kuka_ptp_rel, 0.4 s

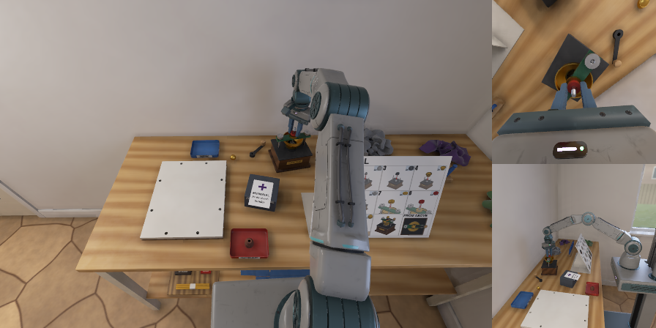R joints 12 58 9 59 -8 64 39, 725 -88 167, 0 0 -100, 67 74 0, 24. Torso joints 591. Base. Head -3 49. Camera 2 146 800, 66 -3 -75, -5 -100 0

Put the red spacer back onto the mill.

PTP_REL {A1 0.00, A2 0.19, A3 -0.04, A4 0.15, A5 -0.01, A6 -0.36, A7 -0.01}
GRIP(0.0)
